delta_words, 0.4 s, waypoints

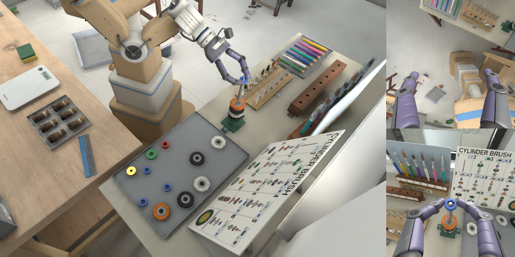R 157 559 559, 70 49 -52, -59 0 -81, 21, tips 0 -19 146, 0 19 146. L 197 325 1038, 0 100 0, -37 0 -93, 126, tips 0 75 146, 0 -74 147. Base. Camera 804, 0 83 55, 100 -1 0

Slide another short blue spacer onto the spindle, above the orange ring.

R down 52 tipaway 0 close 15t500505499i500494498 L right 0 tipaway 0 B500500500
